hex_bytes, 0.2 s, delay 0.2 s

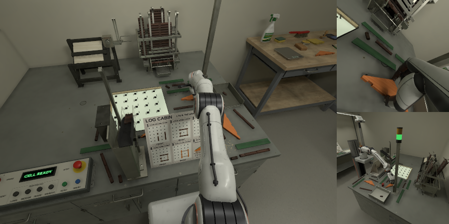R 206 820 937, 21 98 0, 2 0 100, 33, tips 21 29 177, 21 105 178, 9 61 99, -14 57 89, -30 56 80. Base. Head -12 47. Camera 1642, 0 73 68, 100 0 0

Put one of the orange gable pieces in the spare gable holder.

7F48027E0800800800DE88008008008008008008008017EA8018067EF7FA8067F0800800800800800
